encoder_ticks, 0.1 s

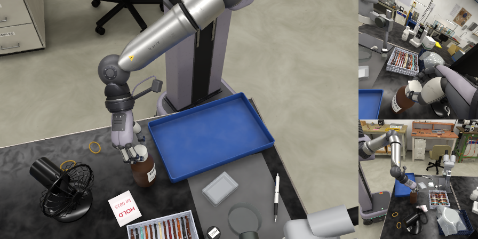R joints 121 14 -70 102 -72 63 107, 386 -529 157, 23 25 -94, 69 -72 -2, 25, tips 13 20 104, 20 56 105, 4 58 105, -8 36 47. Torso joints 693. Camera 781 -684 880, -48 32 -82, 55 84 1
3428,2203,1246,3211,1229,2760,3268,25,13,20,104,20,56,105,4,58,105,-8,36,47,693

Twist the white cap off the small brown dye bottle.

3419,2164,1262,3257,1280,2681,3334,10,17,55,89,18,39,98,5,40,98,-8,35,48,693
